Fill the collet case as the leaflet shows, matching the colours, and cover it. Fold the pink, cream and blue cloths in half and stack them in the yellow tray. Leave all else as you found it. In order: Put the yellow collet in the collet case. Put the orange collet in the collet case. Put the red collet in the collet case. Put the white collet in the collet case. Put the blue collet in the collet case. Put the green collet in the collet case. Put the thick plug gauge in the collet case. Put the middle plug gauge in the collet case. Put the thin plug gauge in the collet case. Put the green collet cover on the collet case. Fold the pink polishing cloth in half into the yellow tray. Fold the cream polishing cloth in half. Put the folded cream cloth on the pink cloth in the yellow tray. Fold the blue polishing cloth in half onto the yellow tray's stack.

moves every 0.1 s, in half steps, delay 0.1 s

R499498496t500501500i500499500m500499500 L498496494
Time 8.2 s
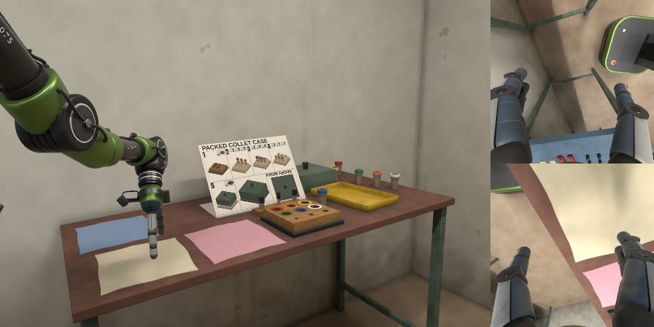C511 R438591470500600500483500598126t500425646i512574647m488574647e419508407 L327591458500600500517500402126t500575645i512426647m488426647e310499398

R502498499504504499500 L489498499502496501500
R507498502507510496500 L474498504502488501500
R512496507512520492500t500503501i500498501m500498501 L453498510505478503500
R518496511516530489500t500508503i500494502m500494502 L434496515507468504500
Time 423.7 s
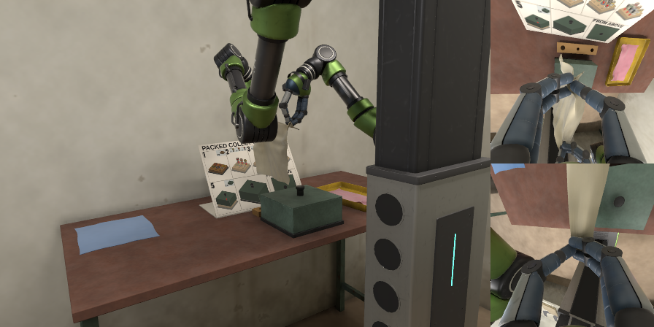C511 R538523538471594482580534550000t500497642i512504644m488506645e609535510 L514522580515598509585483550000t500506643i512493645m488493645e508521496

B505430506
B506431507
B506432507
B505434506
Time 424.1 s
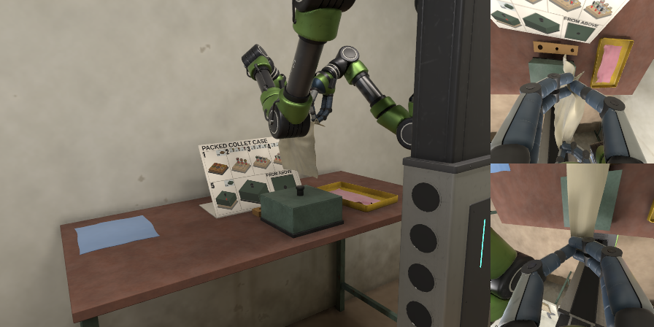C511 R562523554471594481579534552000t500497642i512504644m488506645e633535527 L537522595515598509584483552000t500506643i512493645m488493645e532521512

B504436505
B504439505
B505442505
B504445505
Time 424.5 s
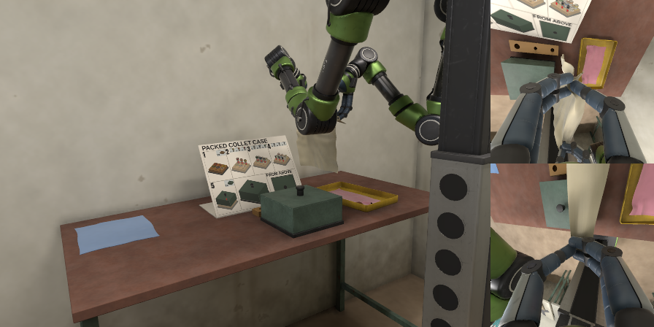C511 R583523569472594481578534553000t500497642i512504644m488506645e655535543 L557522610514599509583483553000t500506643i512493645m488493645e554521526

B504448505
B503452505
B503457504
B503461503
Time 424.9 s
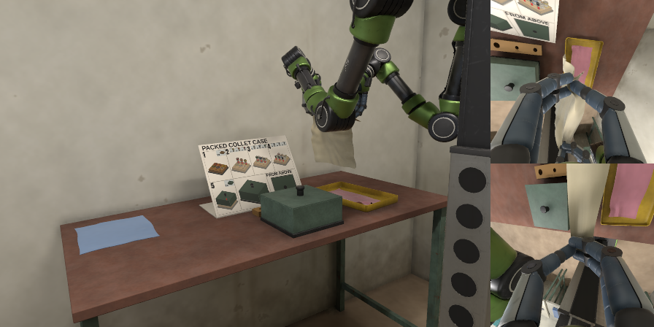C511 R599523581472594480577534554000t500497642i512504644m488506645e673535557 L573523622514599510582483554000t500506642i512493645m488493645e572521539

B503465503
B502470503
B501476502
B501481501
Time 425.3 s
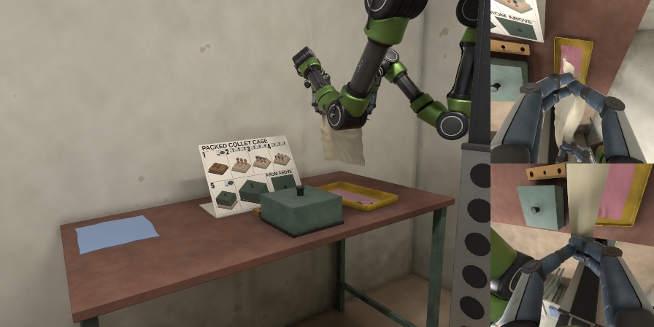C511 R610523590472594480576534555000t500497642i512504644m488506645e685535567 L584523630514599510582483555000t500506642i512493645m488493645e584521547

B501486501
B501491501
hold
hold
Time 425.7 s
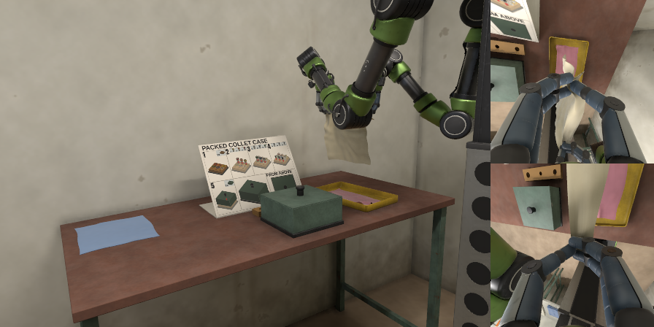C511 R614523592472594480576534555000t500497642i512504644m488506645e690535571 L588522633514599510582483555000t500506642i512493645m488493645e589521551

hold
hold
hold
hold
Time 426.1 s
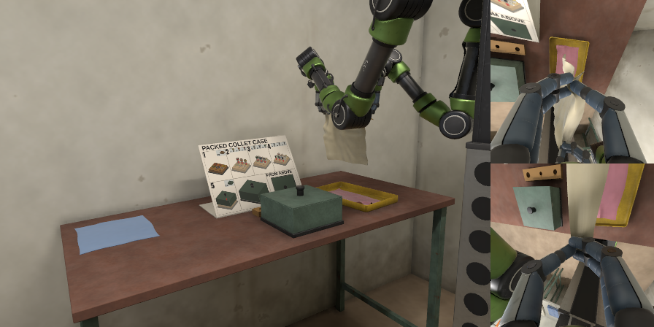C511 R613523592472594480576534555000t500497642i512504644m488506645e690535571 L587522632514598510582483555000t500506642i512493645m488493645e589521551

hold
hold
hold
hold
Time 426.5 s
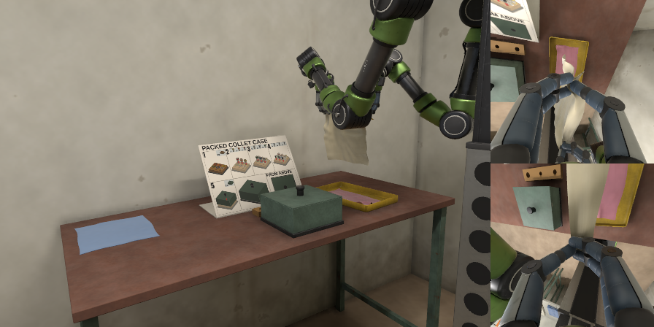C511 R614523592472594480576534555000t500497642i512504644m488506645e690535571 L587523633514598510582483555000t500506642i512493645m488493645e589521551

hold
hold
hold
hold
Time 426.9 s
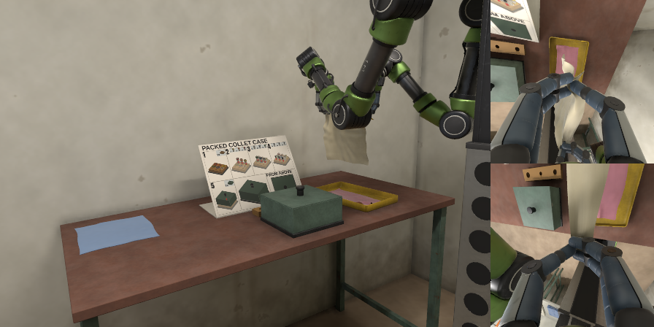C511 R614523592472594480576534555000t500497642i512504644m488506645e690535571 L587522632514598510582483555000t500506642i512493645m488493645e589521551

hold
hold
hold
hold
